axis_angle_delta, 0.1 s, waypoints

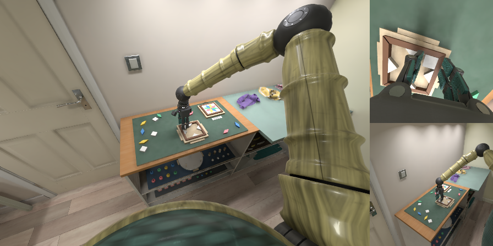R 741 -92 65, 0 0 -100, 97 23 0, 46. Base. Camera 132 -13 643, 73 -10 -68, -14 -99 0

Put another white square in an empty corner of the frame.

position: 1.3 2.0 0.9; rotation: -0.06 -0.12 -0.99 1.3
base: 0.0 0.0 0.0
